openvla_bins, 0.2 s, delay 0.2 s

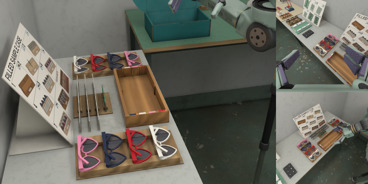R 152 -224 981, -45 87 -21, -81 -29 52, 120. Base. Camera 693, -3 -85 -52

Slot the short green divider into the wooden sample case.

116 141 138 148 115 128 255 128 128 128
